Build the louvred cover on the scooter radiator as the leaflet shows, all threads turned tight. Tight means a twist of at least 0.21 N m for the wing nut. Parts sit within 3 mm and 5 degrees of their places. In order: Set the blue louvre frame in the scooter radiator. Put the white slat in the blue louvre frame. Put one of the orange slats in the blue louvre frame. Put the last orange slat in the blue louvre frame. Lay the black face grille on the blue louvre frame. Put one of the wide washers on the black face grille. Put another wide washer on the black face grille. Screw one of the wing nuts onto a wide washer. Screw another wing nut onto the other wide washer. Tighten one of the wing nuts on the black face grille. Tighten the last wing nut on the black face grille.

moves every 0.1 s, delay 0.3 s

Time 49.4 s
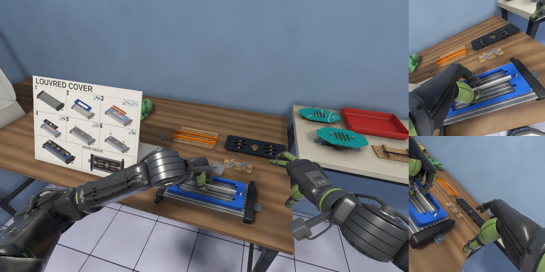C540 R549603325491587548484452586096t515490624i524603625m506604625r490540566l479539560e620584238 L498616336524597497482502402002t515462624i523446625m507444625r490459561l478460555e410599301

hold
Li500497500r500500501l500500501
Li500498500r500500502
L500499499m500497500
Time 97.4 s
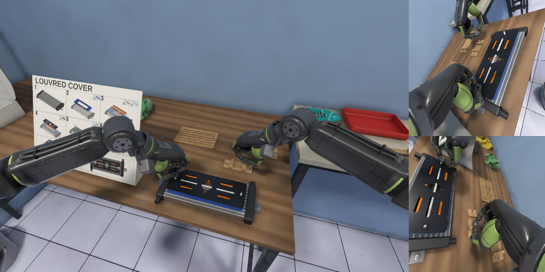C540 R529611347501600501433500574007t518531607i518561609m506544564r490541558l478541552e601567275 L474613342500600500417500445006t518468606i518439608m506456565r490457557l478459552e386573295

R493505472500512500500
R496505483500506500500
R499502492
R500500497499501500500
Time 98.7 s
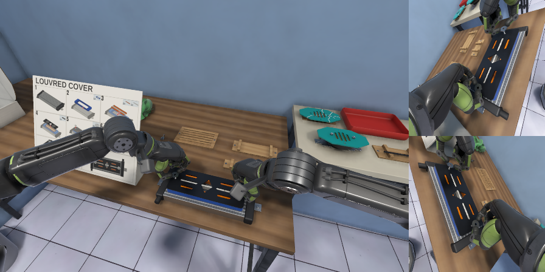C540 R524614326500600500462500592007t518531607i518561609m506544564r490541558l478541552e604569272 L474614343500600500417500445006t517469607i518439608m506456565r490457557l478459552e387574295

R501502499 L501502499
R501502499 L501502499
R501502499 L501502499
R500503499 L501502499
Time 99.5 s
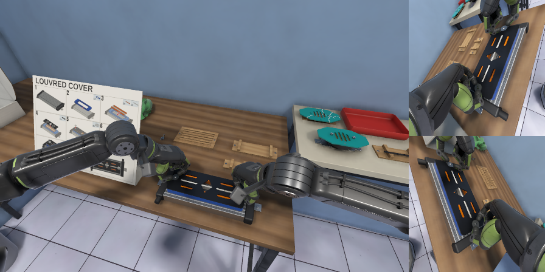C540 R524618326500600500461500592007t518531607i518561609m506544564r490541558l478541552e604571271 L474617343500600500417499445006t517469607i518439608m506456565r490457557l478459552e387575295

hold
Rt500502499i501497499 Lt500499500i501503499
Rt501500500i500499500 Lt501500500i500501500
Rt500498500i500502500 Lt500502500i500498500
R501499499t500495500i499504499 Lt499505501i499496500
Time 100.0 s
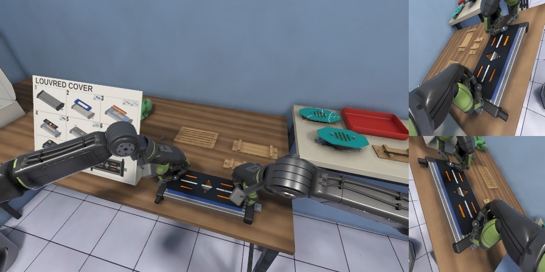C540 R524618326500600500462500592007t517531607i518561609m506544564r490541558l478541552e604571271 L474617343500600500417500445006t517469607i518439608m506456565r490457557l478459552e387575295

Ri499505500 Lt499504501
Rt500499500i500504500m500499504r500500502l500499502 Lt500502500
Ri500502500m500500506r500499504l500499503 L500500499
Ri500500499m500500506
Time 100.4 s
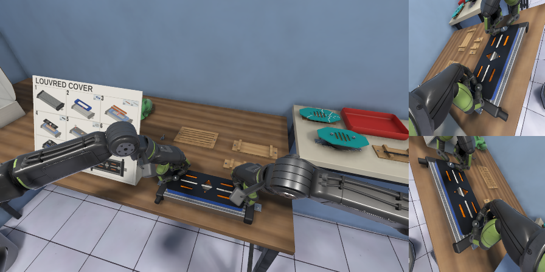C540 R524618326500600500461500592011t518527607i518564608m506544564r490541558l478541552e604571271 L474617343500600500417500445010t517472607i518437608m506456565r490457557l478459552e387575295

R500495499t500501499m500500506l501498503 L500495499
R500488499r500500502l501498503 L500487499i500499500e499493502
R504481501m500500503l501499503 L505477497i500499500m500500502r500500502l500500501
R510479504500499500500r500500502 L512472494m500501505r500502503l501502503
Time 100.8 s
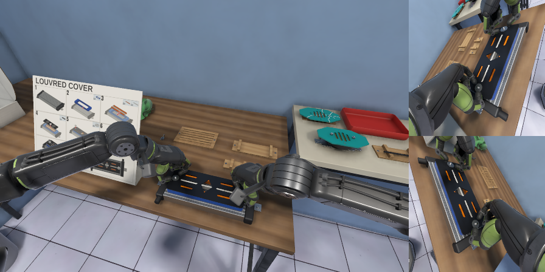C540 R524618326500600500462500592012t518527607i517566608m506544570r490540561l478540555e604571271 L474617343500600500417500445012t517473607i518435608m506456565r490457557l478459552e387574295

R519482508500493501500r500500502l500500502 L522468490502499497500m500501507r500502504l500501503
R529487513501483501500 L531466486505497493500m500500506r500500502l501503504
R537492517501476501500r500500502l500500501 L537467483507495492500m500500504r500500502
R542494521501475502500l500501501 L541468482507495492500m500500503r500500502l501501503
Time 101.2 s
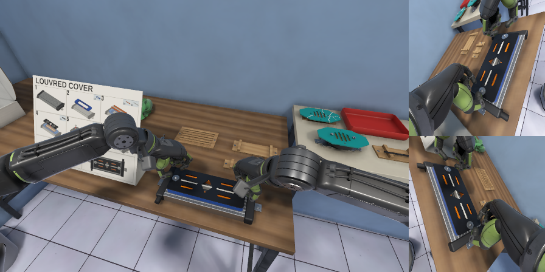C540 R527611327500600500460500591012t518528606i517566608m506543574r490540564l479539558e607566270 L477607342500600500417501444012t517473607i517434608m506456568r490459560l478460554e389572299

R544496523502476502500 L541469482507496492500
R544497523502476502500 L541470482507496492500r500500502
R542497522502476502500 L541470481507496492500r500500502l500499501
R539496520502477501500 L541470482506496492500r500500502
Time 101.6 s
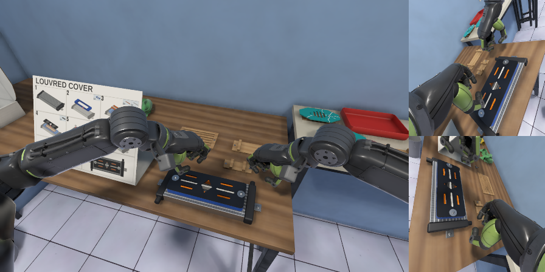C540 R543608336498600501432498573012t518528606i517566608m506543574r491540566l479539559e613564263 L494593335512599511422516440012t517473607i518434608m506457574r490459563l479462558e399575307

R533497517502480501500 L540470482506496492500
R524497512501485501500 L541470481506496492500r500501501
R514498506501492500500 L539471482506496493500
R505498502501497499500 L537473483506497493500e551487513
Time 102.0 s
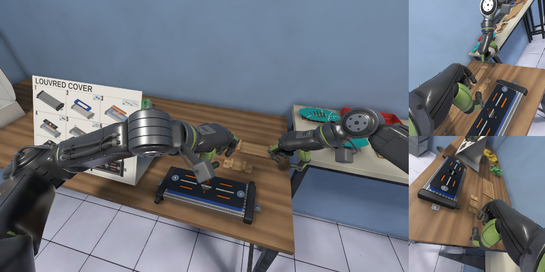C540 R561607345494600502412494546012t518528606i517566608m506543574r491540566l479539560e609566266 L512580328523595522429532438012t517473607i518434608m506457574r490459565l479461559e419576317

L531478486505497494500
L521483490504498496500
R499499499500500500500 L511490494502499498500
hold
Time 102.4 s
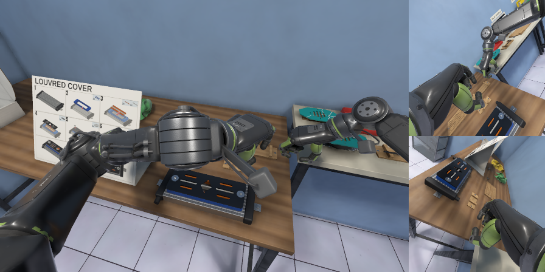C540 R566606348493600503407492536012t518528606i517566608m506543574r491540566l479539560e607565268 L529568321532589531436545438012t517473607i518434608m506457574r490460566l479461559e440571323

L500499499500500499500
hold
hold
hold
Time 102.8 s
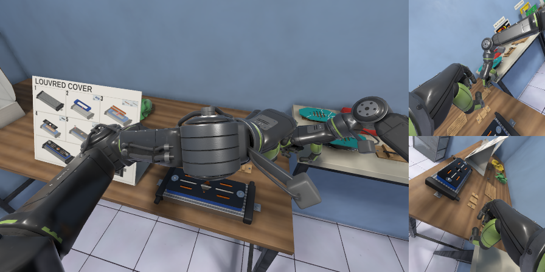C540 R566606348493600503407492536012t518528606i517566608m506543574r491540566l479539560e607565269 L534564319534588534438548438012t517473607i518434608m506457574r490460566l479461559e445570324

hold
R499499500 L498499499
L497499499
hold
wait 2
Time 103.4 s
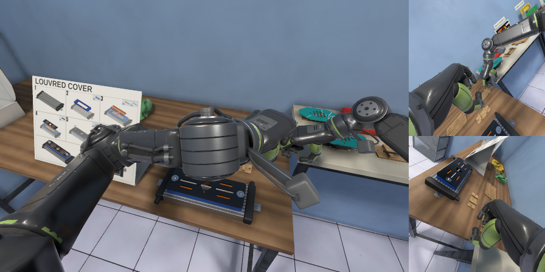C540 R566607348493600503407493536012t518528606i517566608m506543574r491540566l479539560e607566269 L534564319534587534439548438012t517473607i518434608m506457574r490460566l479461559e445570324

B500502500
B501508500
B503516500
B505525500
B506533500
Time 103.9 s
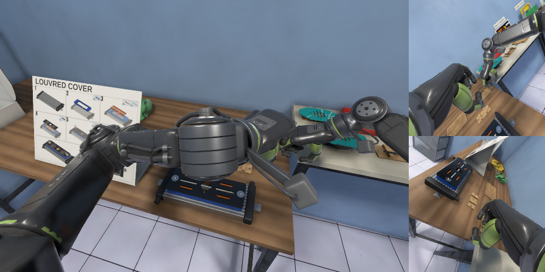C540 R566607348493600503407492536012t518528606i517566608m506543574r491540566l479539560e606566269 L534564319534588534439548438012t517473607i518434608m506457574r490460566l479461559e444570324

B507540500
B508547501
B509554501
B510558500
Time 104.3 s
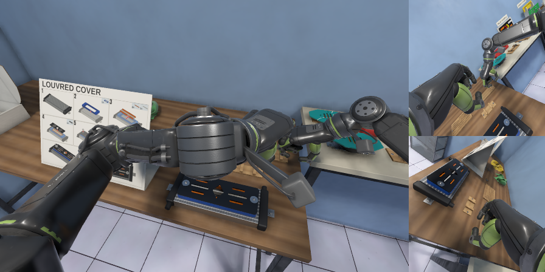C540 R565607349493600503407493536012t518528606i517566608m506543574r491540566l479539560e606565269 L533565319534588534439548438012t517473607i518434608m506457574r490460566l479461559e443570324

B511562500
B511566501
B511567501
L499499499 B512568500
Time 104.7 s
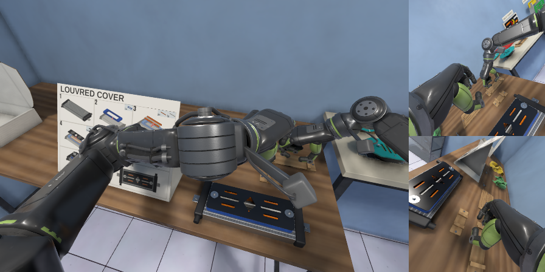C540 R566606348493600503407492536012t518528606i517566608m506543574r491540566l479539560e607565269 L533564319534588534439548438012t517473607i518434608m506457574r490460566l479461559e444570324

B512569500
B512568500
B511566501
B511562501
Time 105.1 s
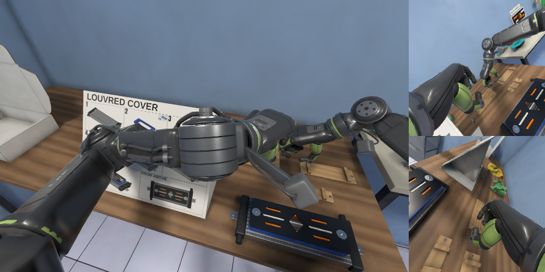C540 R566606348493600503407492536012t518528606i517566608m506543574r491540566l479539560e607566269 L534564319534588534439548438012t517473607i518434608m506457574r490460566l479461559e444570324

B510558500
B509554500
B508547500
B507540501
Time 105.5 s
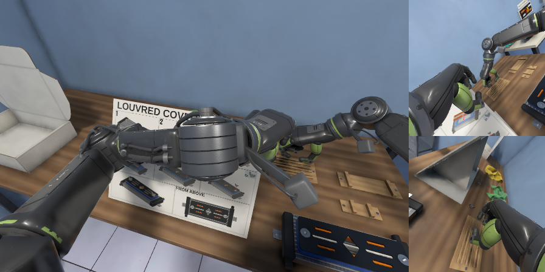C540 R566606348493600502407493536012t518528606i517566608m506543574r491540566l479539560e608565269 L534564319534587534439548438012t517473607i518434608m506457574r490460566l479461559e445570324

B506533500
B504525500
B503517500
B502509500
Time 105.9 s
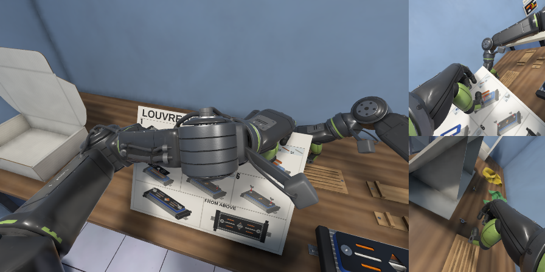C540 R566606348493600502407493536012t518528606i517566608m506543574r491540566l479539560e608565268 L534564319535587534439549438012t517473607i518434608m506457574r490460566l479461559e445570323

hold
hold
hold
hold
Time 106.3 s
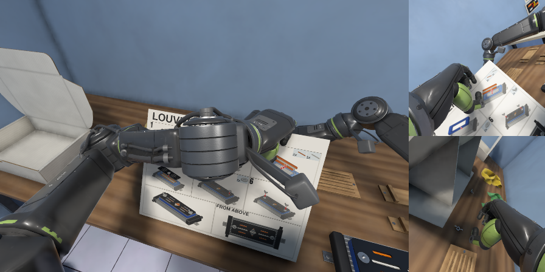C540 R566606348493600502407493536012t518528606i517566608m506543574r491540566l479539560e608565268 L534564319534587534439548438012t517473607i518434608m506457574r490460566l479461559e445570324

hold
hold
hold
hold
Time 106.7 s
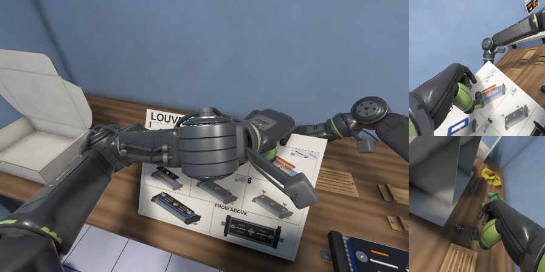C540 R566606348493600503407493536012t518528606i517566608m506543574r491540566l479539560e607566269 L534564319534588534439548438012t517473607i518434608m506457574r490460566l479461559e444570324

R500513499
R500527499
R500530499500499499500
R500524499
R499513499
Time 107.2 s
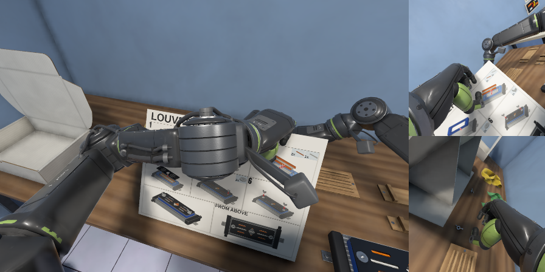C540 R566611348493600502407493536012t518528606i517566608m506543574r491540566l479539560e607569268 L534565319534588534439548438012t517473607i518434608m506457574r490460566l479461559e444570324

R499503499
hold
hold
hold
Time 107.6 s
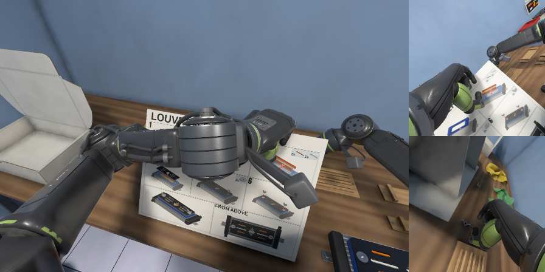C540 R566619348494600502407493535012t518528606i517566608m506543574r491540566l479539560e606572268 L534565319534588534439548438012t517473607i518434608m506457574r490460566l479461559e444570324

R497509499
R495519499500501501500
R495522499
R498519500501500500500
R499514499
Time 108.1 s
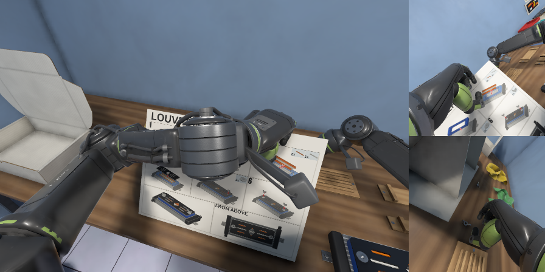C540 R566623348494600502407493536012t518528606i517566608m506543574r491540566l479539560e605574268 L534564319534587534439548438012t517473607i518434608m506457574r490460566l479461559e444570324

R499509499
hold
hold
Rt499499501
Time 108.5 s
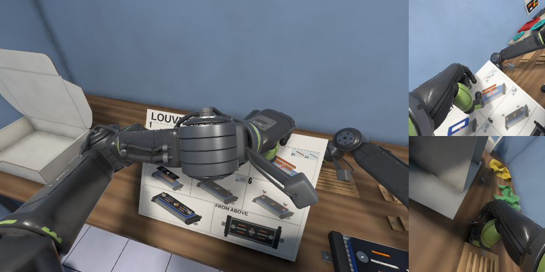C540 R565630348493600503407492536011t518528606i517566608m506543574r491540566l479539560e604577268 L534565319534588534439548438012t517473607i518434608m506457574r490460566l479461559e444570324

R500501499
Rt500504501i501495500
R499497499e501496501
R499494499i501495500
R499494500t500502500i500495500
Ri500495500
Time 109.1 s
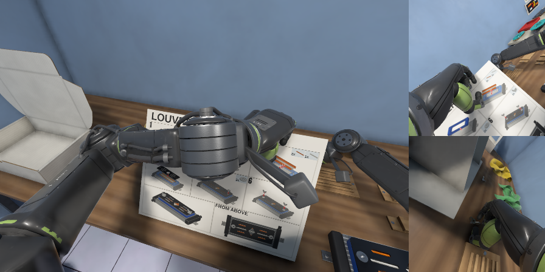C540 R565631348493600503407493536008t518530606i518564608m506543574r491540566l479539560e604577268 L534565319534587534439548438012t517473607i518434608m506457574r490460566l479461559e445570324

Rt500502500i500495500
Rt500503500i501495500
Rt500503500i501495500
Rt500503500i501495500
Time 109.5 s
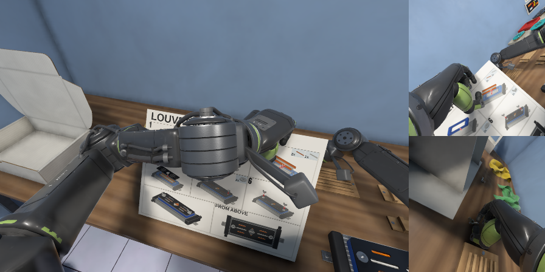C540 R565629348493600503407493536002t518533606i518558608m506544574r491540566l479539560e604576268 L534565319534588534439548438012t517473607i518434608m506457574r490460566l479461559e444570324

Rt500503500
Rt500503500i500499500
Rt501505497i501494496m500500499r500500499l500500499
R499499499t501511492i502488491m500500497r500500497l500500497
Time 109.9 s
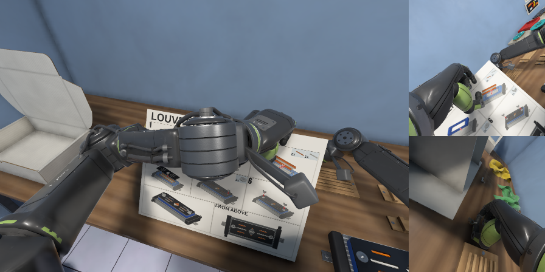C540 R565629348493600503407492536000t518536607i519552609m506544574r491540566l479539560e604576268 L534565319534588534439548438012t517473607i518434608m506457574r490460566l479461559e444570324

Rt502516489i503483487l501500497
Rm500500497r500500497
Rt502517489i503483487m500500497r499500497l501501498
R499498499m500500497l500500498
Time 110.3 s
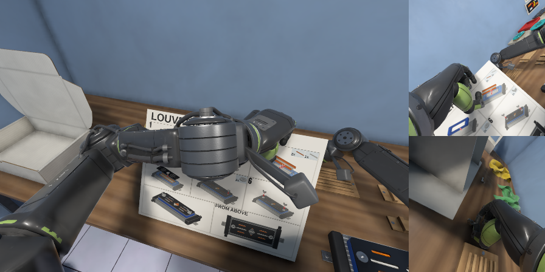C540 R565629348493600503407492536000t518538606i520551608m506544572r491540564l478539558e604576268 L534565319534588534439548438012t517473607i518434608m506457574r490460566l479461559e444570324

R499496499m500500497r500500497l500500498
R499493499m500500497l500500498
R500489499m500500497r500501497l500501498
R500487499
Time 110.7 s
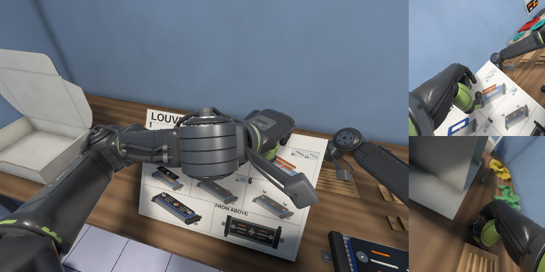C540 R565629348493600503407492536000t518538606i520551608m506544569r490540561l479540555e604576268 L534565319534588534439548438012t517473607i518434608m506457574r490460566l479461559e444570324

R499486500m500500497r500501498l500501498
R499488500
R499493499
Rm500501499r499501499l500501499
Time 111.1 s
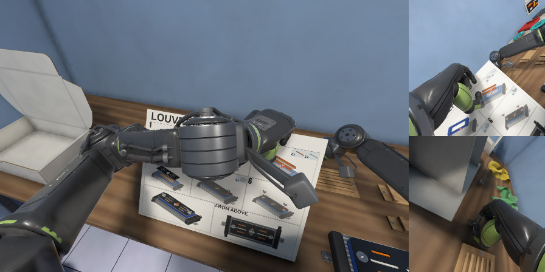C540 R565625348493600503407492536000t518538606i520551608m506544565r490541558l478541553e605574268 L534565319534588534439548438012t517473607i518434608m506457574r490460566l479461559e444570324

hold
hold
R500491499 L498496501508504502500
R500482499 L495491504517508506500
R500475499 L491485506526511511500
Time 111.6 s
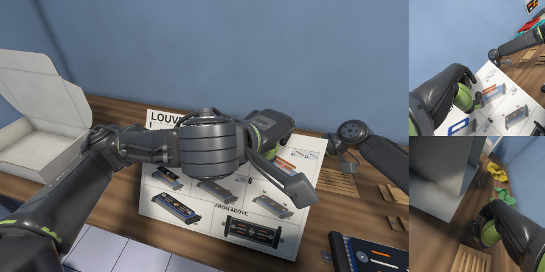C540 R565623348493600503407492536000t518538606i520551608m506545563r490542556l478542551e605573268 L534565319534588534439548438012t517473607i518434608m506457574r490460566l479461559e444570324

R502472497 L487481508532512515500
R511469491e510484495 L485479510534512519500
R521467484 L484480512533510522500
R529471480 L483482517532509525500
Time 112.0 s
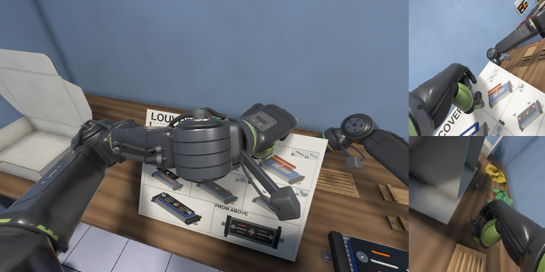C540 R565615348493600503407492536000t518538606i520551608m506545563r490542556l478542551e607570268 L531560322529578555426555461012t517473607i518434608m506457574r490460566l479461559e438563325

R530479478499500500500 L481486524528508526500e468470493
R525485482 L478492531520508527500
R517490488 L474499536512507527500
R508494494 L469507539500505525500
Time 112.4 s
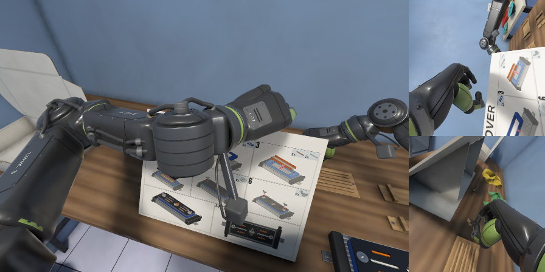C540 R575603341493600503407492536000t518538606i520551608m506545563r490542556l478542551e614564260 L524551330516552584406534496012t517473607i518434608m506457574r490460566l479461559e426549324

L466511540490502521500
L464514538482500516500
L464516535476499512500
L463520532472498510500
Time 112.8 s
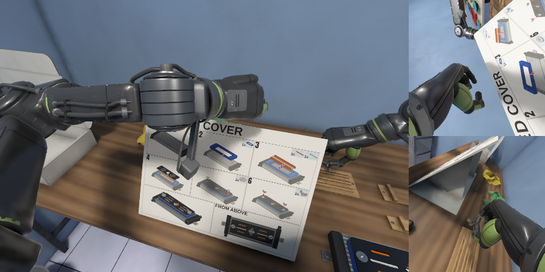C540 R582599337493600503407493536000t518538606i520551608m506545563r490542556l478542551e617563257 L511551347504547588400496506012t517473607i518434608m506457574r490460566l479461559e412543318

L462524529471498509500
L461529524473500507500
L460532520474503505500
L458533516474503501500
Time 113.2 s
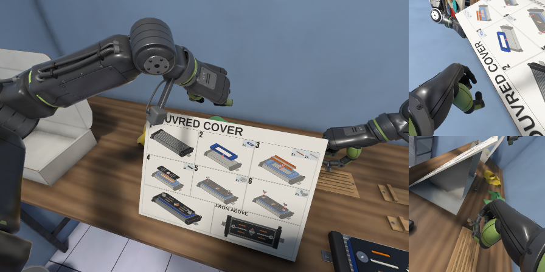C540 R582599337493600502407493536000t518538606i520551608m506545563r490542556l478542551e617563257 L495561361491576565402481509012t517473607i518434608m506457574r490460566l479461559e408543316

L458534513474502496500
L457536511476501492500
L457536509479500489500e493518496
L464530506484499489500
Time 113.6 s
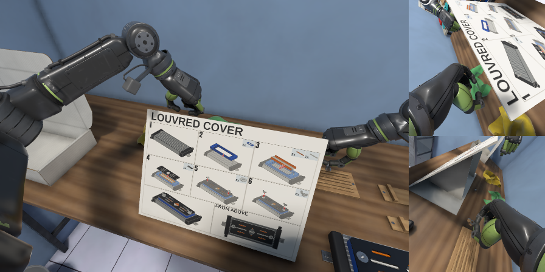C540 R582599337493600502407493536000t518538606i520551608m506545563r490542556l478542551e617563257 L477576369489595530404482520012t517473607i518434608m506457574r490460566l479461559e406550316

L475520504489498491500
L487510501
L497502499499499499500
hold
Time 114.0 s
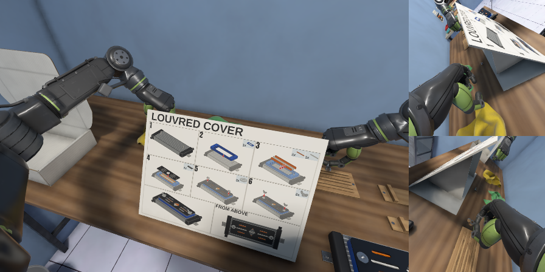C540 R582599337493600502407493536000t518538606i520551608m506545563r490542556l478542551e617563257 L461591371505600501403504522012t517473607i518434608m506457574r490460566l479461559e404557314

hold
L500499499
R500499499
hold
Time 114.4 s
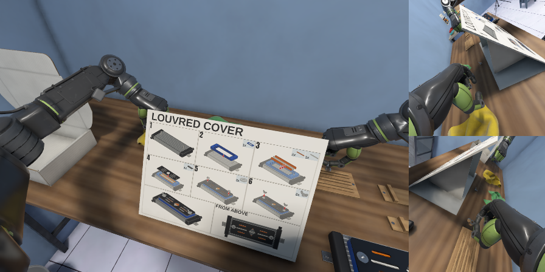C540 R582599337493600502407493536000t518538606i520551608m506545563r490542556l478542551e617563257 L459593371507600499403507521012t517473607i518434608m506457574r490460566l479461559e403558314

L501499499
hold
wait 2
B499501497
B498506488
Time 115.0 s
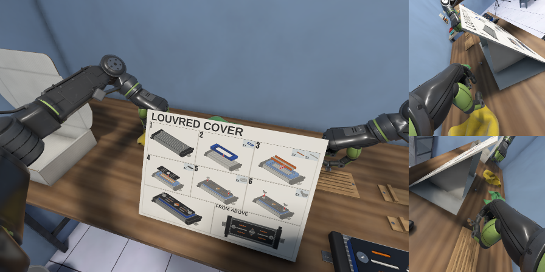C540 R582599337493600502407493536000t518538606i520551608m506545563r490542556l478542551e617563257 L459593372507600499402507521012t517473607i518434608m506457574r490460566l479461559e404558314

L500498498 B496513475
B494519463
B492525452
B491530442
B490534434
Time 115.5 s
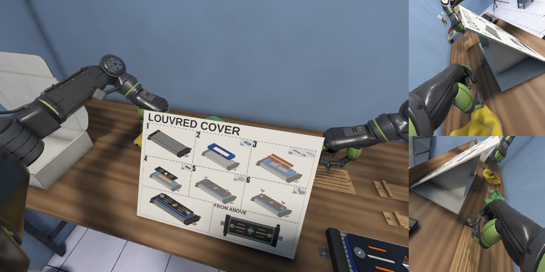C540 R581600337493600502407493536000t518538606i520551608m506545563r490542556l478542551e615563255 L459593371507600499402507521012t517473607i518434608m506457574r490460566l479461559e403558315

B490537428
B490538425
B489538424
B489538426
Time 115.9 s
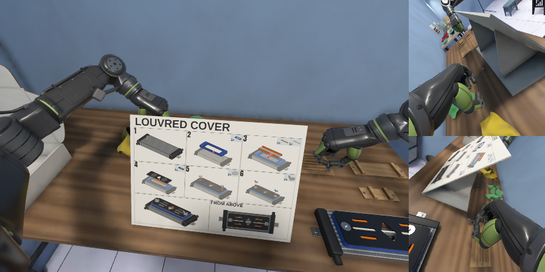C540 R582599337493600502407493536000t518538606i520551608m506545563r490542556l478542551e615563254 L459593371507600499402507521012t517473607i518434608m506457574r490460566l479461559e404558316

B490536431
B491533436
B492528444
B493523454
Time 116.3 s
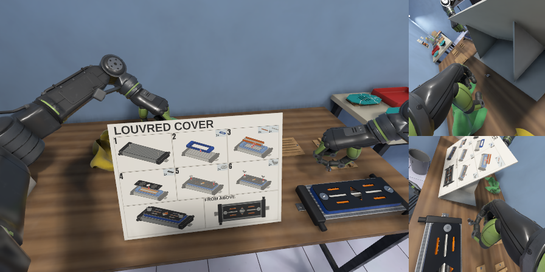C540 R582599337493600502407493536000t518538606i520551608m506545563r490542556l478542551e616563254 L460593372507600499402507521012t517473607i518434608m506457574r490460566l479461559e404558316

B494517466
B496511478
B499505490
hold
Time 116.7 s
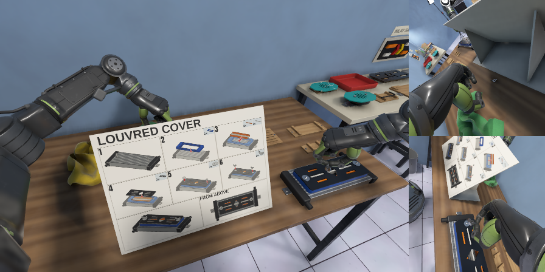C540 R582599337493600502407493536000t518538606i520551608m506545563r490542556l478542551e617563256 L460593372507600498402507521012t517473607i518434608m506457574r490460566l479461559e405558315

hold
hold
hold
L506508495
